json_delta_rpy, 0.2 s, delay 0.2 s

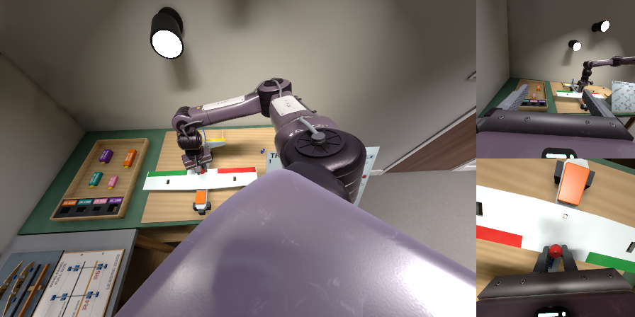R 453 -257 100, -1 0 -100, 51 86 0, 24. L 448 398 402, 48 -88 -7, -87 -48 11, 110. Base. Head -53 55. Camera 98 -57 728, 34 -46 -82, -80 -60 0

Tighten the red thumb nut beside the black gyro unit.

{"right": {"position": {"x": -0.5, "y": -0.2, "z": 0.0}, "rotation": {"roll": -0.1, "pitch": 0.2, "yaw": -0.2}, "grip": 0.35}}
